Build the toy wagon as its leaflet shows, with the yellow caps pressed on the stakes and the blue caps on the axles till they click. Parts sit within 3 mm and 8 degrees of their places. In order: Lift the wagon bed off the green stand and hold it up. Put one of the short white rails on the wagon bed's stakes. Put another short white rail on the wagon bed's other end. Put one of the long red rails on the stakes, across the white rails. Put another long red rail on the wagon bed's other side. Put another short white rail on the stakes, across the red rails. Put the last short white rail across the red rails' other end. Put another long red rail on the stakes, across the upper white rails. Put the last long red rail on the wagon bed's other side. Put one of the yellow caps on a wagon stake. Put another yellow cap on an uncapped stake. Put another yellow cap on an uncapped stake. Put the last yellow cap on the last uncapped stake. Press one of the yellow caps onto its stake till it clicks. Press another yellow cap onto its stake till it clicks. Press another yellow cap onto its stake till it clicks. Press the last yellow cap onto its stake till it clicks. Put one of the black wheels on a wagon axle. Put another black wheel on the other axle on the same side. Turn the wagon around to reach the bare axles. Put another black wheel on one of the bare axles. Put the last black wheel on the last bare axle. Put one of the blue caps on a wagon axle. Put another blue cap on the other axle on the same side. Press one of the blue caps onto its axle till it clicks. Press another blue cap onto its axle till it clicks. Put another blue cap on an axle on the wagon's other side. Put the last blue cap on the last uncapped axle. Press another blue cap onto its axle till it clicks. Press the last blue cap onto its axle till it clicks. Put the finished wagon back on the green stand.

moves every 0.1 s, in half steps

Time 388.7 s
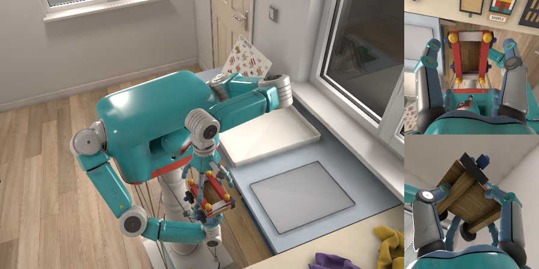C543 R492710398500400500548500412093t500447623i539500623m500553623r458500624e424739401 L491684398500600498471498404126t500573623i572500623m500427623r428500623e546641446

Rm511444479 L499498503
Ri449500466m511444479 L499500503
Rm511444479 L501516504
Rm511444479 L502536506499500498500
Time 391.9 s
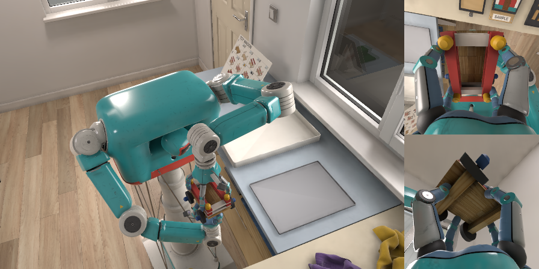C543 R492711398500400500548499412093t500447623i539500623m500553623r458500624e424739401 L492698399501600497471498404112t500563624i562500624m500438624r438500624e549647444

Rm511444479
Rm511444479
Rm511444479
Ri449500466m511444479
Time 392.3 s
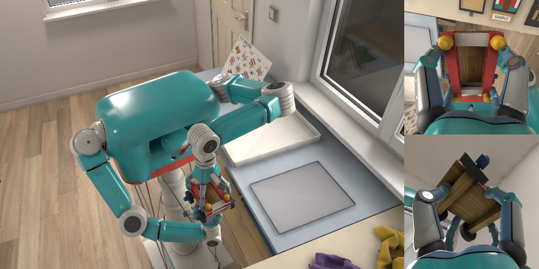C543 R492711398500400501548499412093t500447623i539500623m500553623r458500624e424739401 L491698399501600497471498404112t500563624i562500624m500438624r438500624e549647444

Rm511444479 B498500502
Rm511444480 B497500503
Ri449500467m511444479 B496500505
Rm511444479 Li478501502r523501502 B494500507
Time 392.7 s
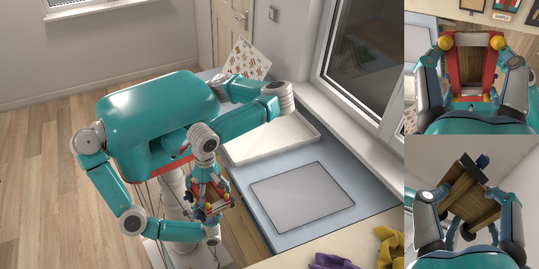C543 R492711399500400501548499412093t500447623i539500623m500553623r458500624e423739401 L491698400501600497472498404112t500563624i562500624m500438624r438500624e548647446

Rm511444479 Li478501502r523501502 B493500508
Rm511444479 Li478501502r523501502 B492501509
Rm511444479 Li478502502r523502502 B491501509
Rm511444479 Li478502502r523502502 B491501511
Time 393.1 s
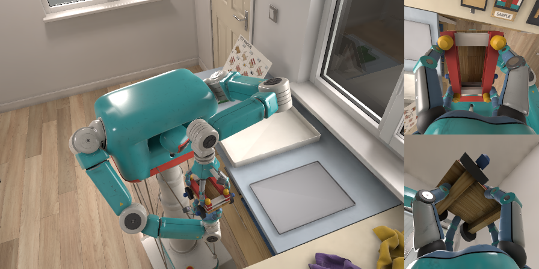C543 R491711403500400501550499413093t500447623i539500623m500553623r458500624e423739404 L491698404501600497473498404112t500563624i562500624m500438624r438500624e547647451

Rm511444479 Li478502502m499521502r523502502 B490501511
Rm511444479 Li478502502m499521502r523502502 B490502512
Ri449500466m511444479 Li478502502m499521502r523502502 B490502513
Rm511444479 Li478502502m499521502r523502502 B489502513
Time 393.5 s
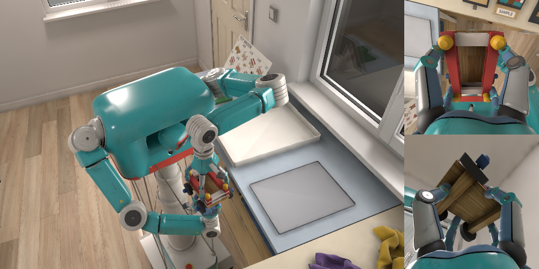C543 R491711408500400501552499415093t500447623i539500623m500553623r458500624e423739407 L490698409501600497476498403112t500563624i562500624m500438624r438500624e546647457

Ri449500467m511444480 Li478502502m499521502r523502502 B489503514
Rm511444479 Li478502502m499521502r523502502 B490503515
Rm511444479 Li478502502m499521502r523502502 B491503516
Rm511444479 Li478502502m499521502r523502502 B492503515
